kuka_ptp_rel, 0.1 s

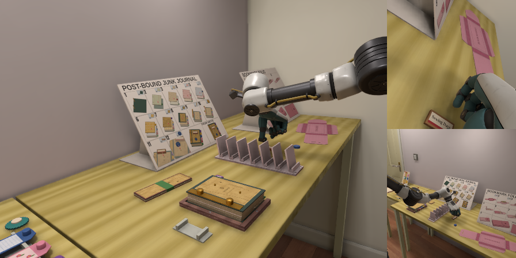R joints 12 45 56 11 -89 112, 276 -694 809, 1 0 -100, -66 -75 -1, 19, tips 17 23 107, 17 71 107, 7 44 74, -10 40 66, -21 39 60. Torso joints 393. Base. Camera 427 209 1092, 12 -96 -25, -99 -11 -5

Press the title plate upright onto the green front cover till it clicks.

PTP_REL {A1 0.26, A2 -0.22, A3 -0.29, A4 -0.43, A5 0.01, A6 -0.16}
